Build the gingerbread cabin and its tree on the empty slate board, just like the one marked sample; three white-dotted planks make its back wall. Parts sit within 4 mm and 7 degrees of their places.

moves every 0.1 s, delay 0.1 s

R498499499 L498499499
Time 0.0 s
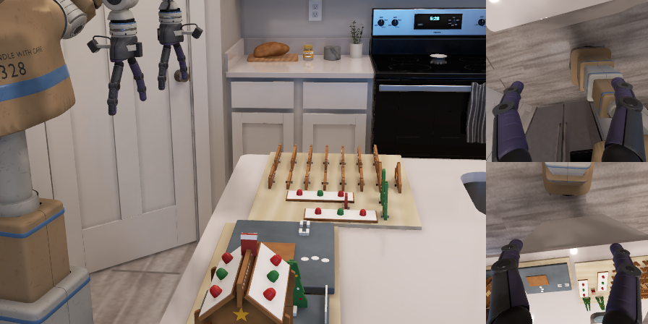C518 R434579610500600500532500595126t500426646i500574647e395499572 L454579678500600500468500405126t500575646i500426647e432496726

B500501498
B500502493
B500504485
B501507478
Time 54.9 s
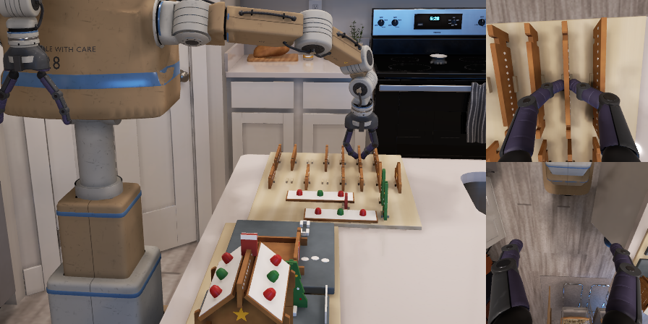C518 R389579578500600500599500485126t500426646i500574647e344500609 L584641702505595531599500484002t500510645i500491646e542547650

L498485501
L498484501
L499486501
L499490501
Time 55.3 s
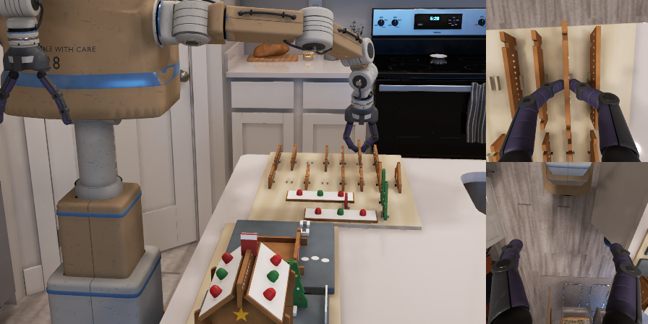C518 R389579578500600500599500485126t500426646i500574647e344500609 L584637702505595531599500484002t500509646i500491646e542544648

hold
hold
hold
L495492496500503500500
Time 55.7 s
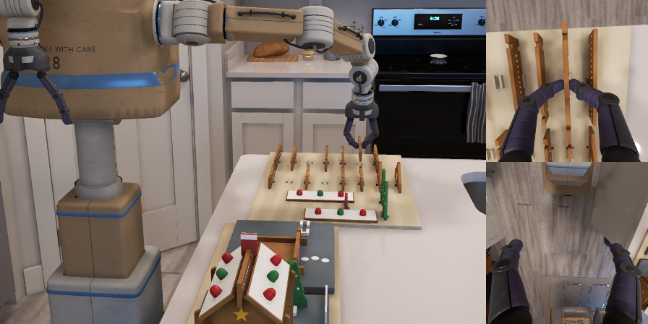C518 R389579578500600500599500485126t500426646i500574647e344500609 L584634702505595531599500484002t500509646i500491646e542544647

L491486489500507500500
L485484477500514500500
L477486465500521500500
L470487454500527501500
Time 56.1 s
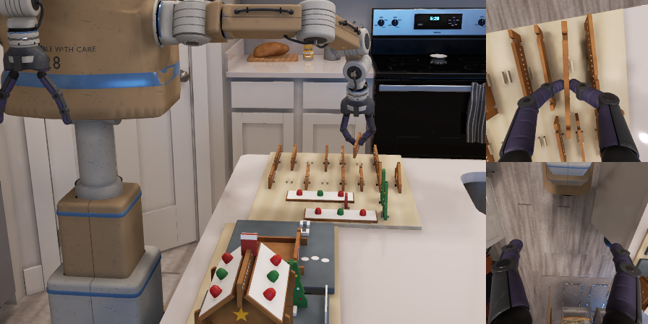C518 R389579578500600500599500485126t500426646i500574647e344500609 L580629694510595529595499469002t500509646i500491646e541539638

L465488446500532501500
L463491443500534501500
L463493443500535501500
L464494443500535501500
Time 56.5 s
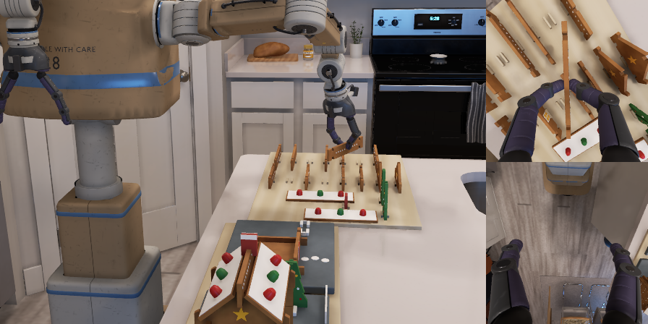C518 R389579577500600500599500485126t500426646i500574647e344500609 L568625672522595523574500432002t500509646i500491646e533530614

L464495443500534501500
L463496442500535501500
L464496443500535501500
L465497443500535501500
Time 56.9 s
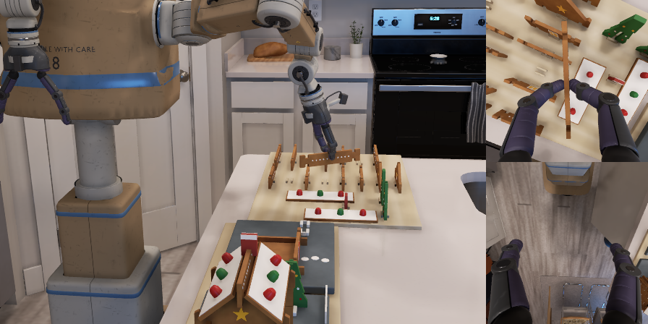C518 R389579578500600500599500485126t500426646i500574647e344500609 L552623642531595508522501403002t500509646i500491646e518524596

L465498443500535501500
L465498444499535501500
L465498443499535501500
L466498443500534500500
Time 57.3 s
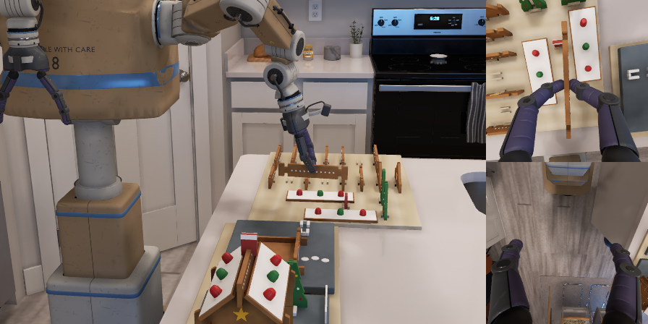C518 R389579578500600500599500485126t500426646i500574647e344500609 L538622615530595492469501405002t500509646i500491646e501520585

L465499442500535500500
L465500443499535501500
L466501444499534501500e463496496
L467501444499534500500e467499498
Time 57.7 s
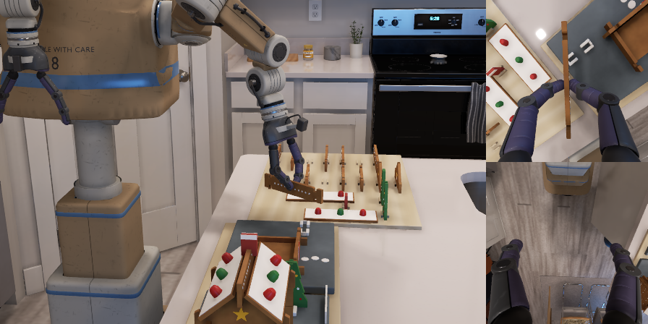C518 R389579578500600500599500485126t500426646i500574647e345499609 L523623588522595478425502434002t500509646i500491646e480518579

L466502442499535500500e471501499
L466503443500534500500e479503500
L468504446499533500500
L471505452499529500500
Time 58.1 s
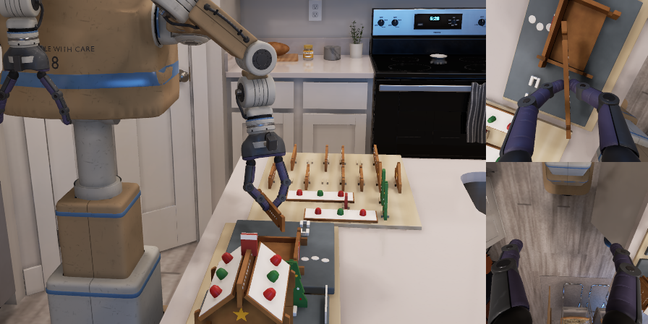C518 R389579578500600500599500485126t500426646i500574647e345499609 L509625561508595470402502481002t500509646i500491646e467518578

L477506462499523500500e493518496
L484507474499516500500e494520496
L491507485499509500500e498516497
L495503494499504501500e501510498
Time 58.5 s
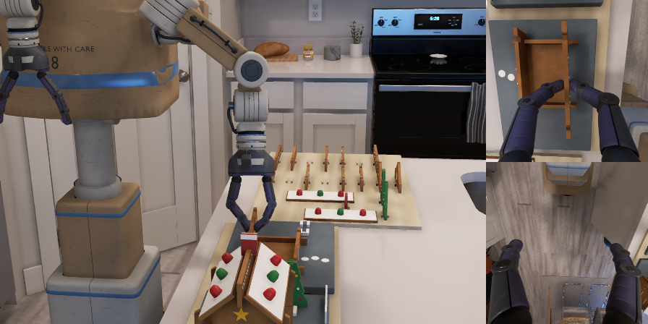C518 R389579578500600500599500485126t500426646i500574647e345499609 L500629545498595469401502512002t500509646i500491646e463524577

Le501504499
L500498502499500500500
hold
hold
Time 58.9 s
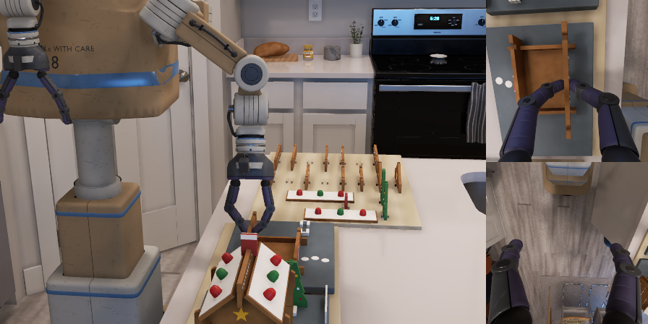C518 R389579578500600500599500485126t500426646i500574647e344499609 L500629544497595469401502514002t500509646i500491646e462526577

L500501502
L500504502
L500505502
L500505501500501500500
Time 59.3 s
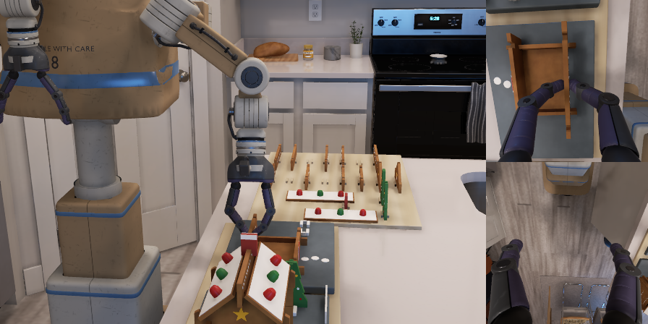C518 R389579578500600500599500485126t500426646i500574647e344499609 L500631544497595469401502514002t500509646i500491646e463528576

L499505501
L499504502
L499504502
L499504501
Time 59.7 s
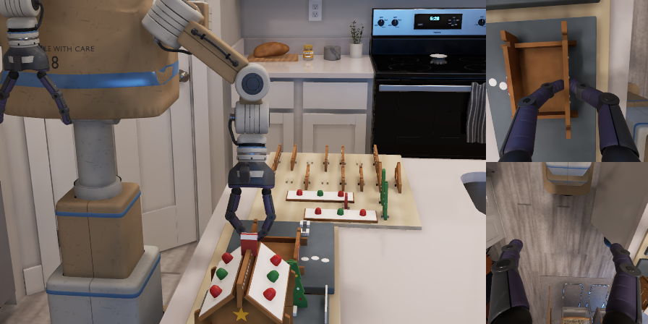C518 R389579578500600500599500485126t500426646i500574647e344499609 L500634544497595469401502515002t500509646i500491646e463530576

L499504501
L499504501
L499504502e498512499
L499504502e498512499
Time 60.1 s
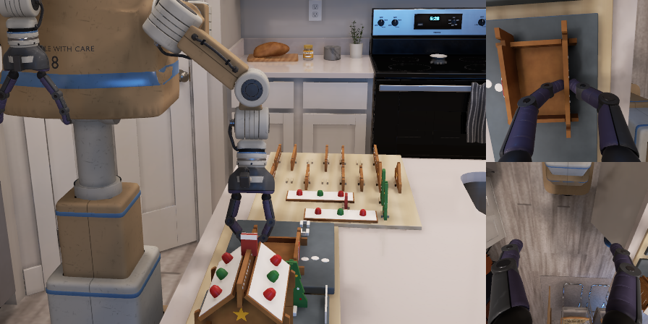C518 R389579578500600500599500485126t500426646i500574647e344499609 L500637544497595469401501515002t500509646i500491646e464532576

Le500507499
hold
hold
hold
Lt500494497i500509496
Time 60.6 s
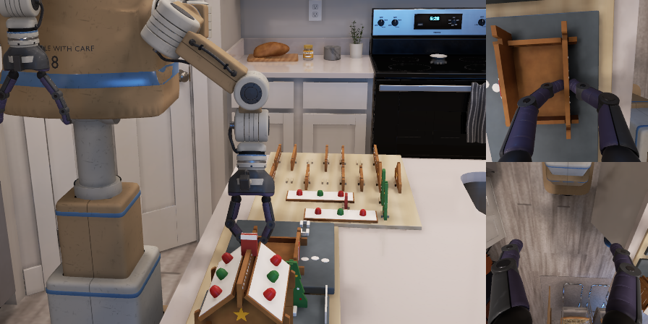C518 R389579578500600500599500485126t500426646i500574647e345499609 L500638544497595469401501515003t500510646i500490646e463535576

Lt500498499i500503499
Lt500501500i500499500
Lt500503500i500497500
Lt500505500i500495500
Lt500509500i500492500
Lt500507500i500494500
hold
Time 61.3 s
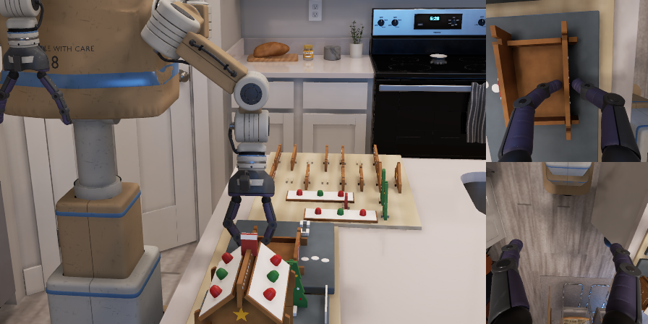C518 R389579578500600500599500485126t500426646i500574647e345499609 L500638544497595469401501515017t500517646i500484646e463535576

L499497501
L500490501
L500483503500499500500
L502481508500495500500
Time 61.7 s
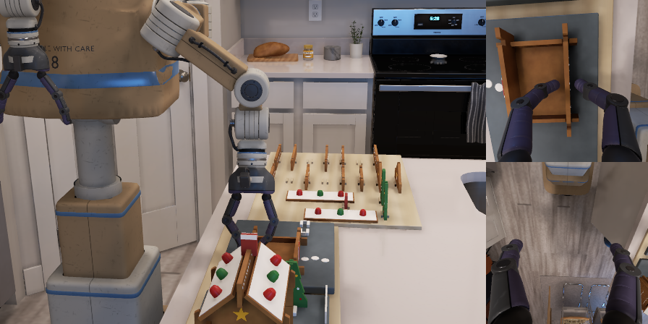C518 R389579578500600500599500485126t500426646i500574647e344499609 L500636544497595469401502515021t500519646i500482646e462534576

L506483515500489500500
L512486523501482500500
L517489531502477500500
L521492538502472500500
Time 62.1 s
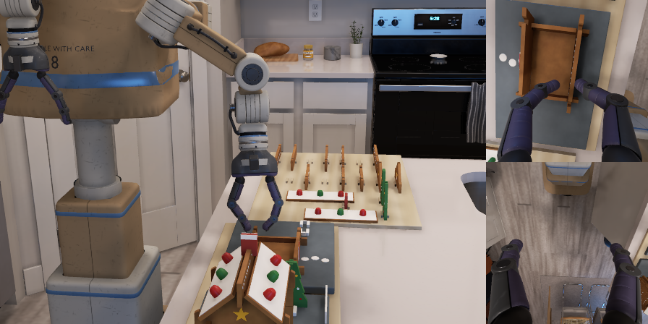C518 R389579578500600500599500485126t500426646i500574647e344499609 L503630550502595469400502499021t500519646i500482646e460528576

L524493542502468500500e505492501
L524493543502466501500
L524494544502465501500
L525495544502466501500
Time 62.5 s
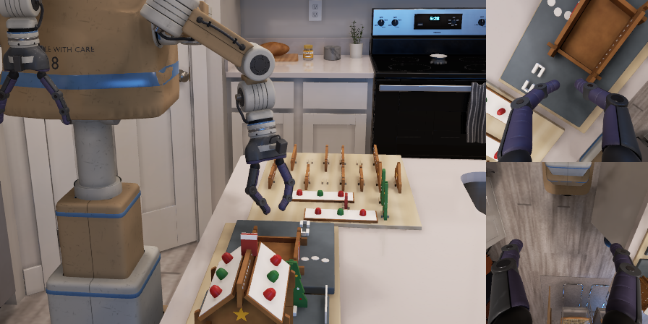C518 R389579578500600500599500485126t500426646i500574647e345499609 L513627568514596475411501453021t500519646i500482646e463524577

L525496544502466501500
L525497544502466501500
L525497545502465502500e528501500
L525498543501466502500e531499501
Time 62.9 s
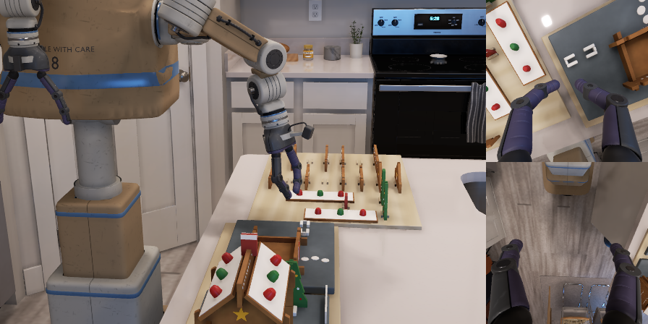C518 R389579578500600500599500485126t500426646i500574647e345499609 L526626590522597489453501412021t500519646i500482646e471524577

L525498543501467501500
L525498544501466502500
L525499544500466502500
L526499543500466501500
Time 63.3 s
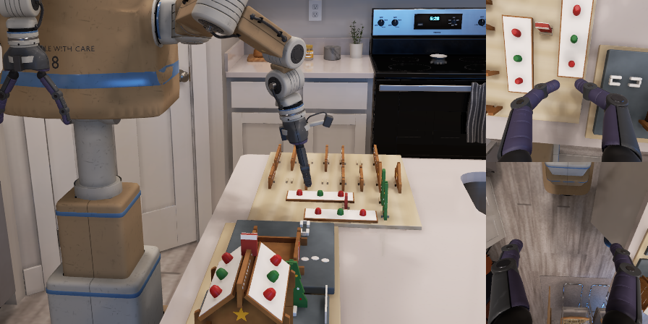C518 R389579578500600500599500485126t500426646i500574647e344499609 L536626610521598501504500400021t500519646i500482646e487524579

L526499544500466502500
L525500544500466502500
L525501544499466501500
L526502544499466501500e542503527
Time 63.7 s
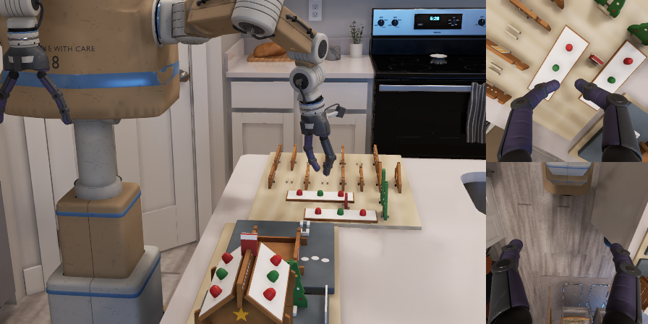C518 R389579578500600500599500485126t500426646i500574647e344499609 L546626627516598510548501412021t500519646i500482646e506526586

L526502544499466501500e542503533
L525503543498467501500
L524505541498468500500
L520506536499473500500
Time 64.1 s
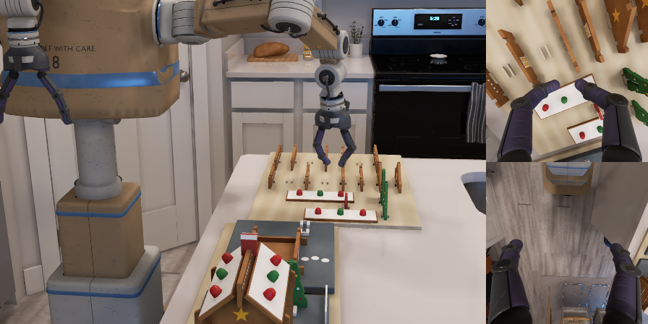C518 R389579578500600500599500485126t500426646i500574647e344499609 L557628647508599514585501448021t500519646i500482646e524528602

L516507530499478500500
L511508520499484499500
L506507513500490499500
L503503506
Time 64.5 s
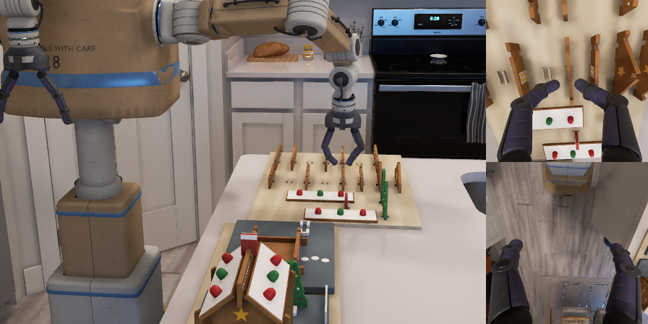C518 R389579578500600500599500485126t500426646i500574647e344499609 L564633660502599514598500482021t500519646i500482646e534532615

L500500502
hold
hold
hold
hold
